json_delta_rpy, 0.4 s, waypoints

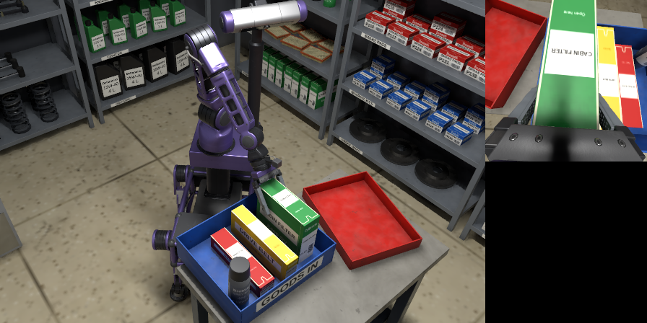R 391 264 140, 42 42 -81, 71 -71 0, 80. Camera 1466 238 1306, -74 -6 -67, -11 99 2

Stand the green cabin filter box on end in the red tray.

{"arm": {"position": {"x": 0.0, "y": 0.2, "z": 0.8}, "grip": 0.74}}
